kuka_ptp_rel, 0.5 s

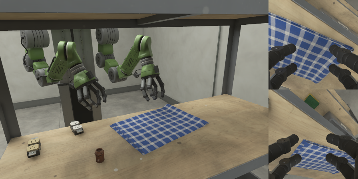R joints -26 -32 88 69 149 120 35, 476 37 1027, 34 34 -88, -69 73 1, 43, tips 18 -30 146, 18 29 145, -18 29 145, -18 -29 145. L joints 15 -20 72 82 59 -144 -15, 506 300 1025, 37 6 -93, -50 86 -14, 53, tips 18 33 147, 18 -36 147, -18 -36 147, -18 36 147. Torso joints 725. Camera 1174 -61 1298, -89 34 -30, 37 93 -4

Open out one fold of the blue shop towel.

R: PTP_REL {A1 3.90, A2 8.32, A3 -6.20, A4 -4.21, A5 10.42, A6 -7.38, A7 -5.98}
R: GRIP(54.9)
L: PTP_REL {A1 -10.60, A2 4.87, A3 -4.39, A4 -0.50, A5 -5.39, A6 0.02, A7 -9.97}
L: GRIP(47.2)
L: SET_thumb({thumb_x 0.0, thumb_y -0.3, thumb_z 0.0})
L: SET_index({index_x 0.0, index_y 1.2, index_z 0.0})
L: SET_middle({middle_x 0.0, middle_y 1.3, middle_z 0.0})
L: SET_ring({ring_x 0.0, ring_y -1.3, ring_z 0.0})
